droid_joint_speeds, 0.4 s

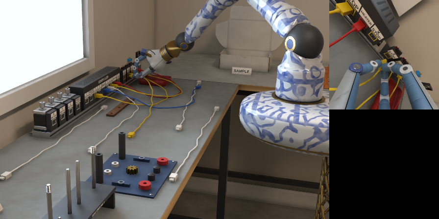R joints 47 57 20 88 -57 -16 87, 697 -310 67, 81 -8 -58, 18 -91 37, 4, tips 0 -14 145, 1 0 140, -12 9 146. Torso joints 583. Base. Camera 70 1492 527, 26 -92 -31, -96 -27 2

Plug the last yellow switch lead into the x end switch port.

[0.27, 0.23, 0.45, -0.20, -1.24, 0.26, 0.78, 1.00, -0.001, -0.005, 0.003, 0.012, 0.006, 0.007, -0.007, 0.004, 0.005, 0.000, 0.000, 0.000, 0.000]
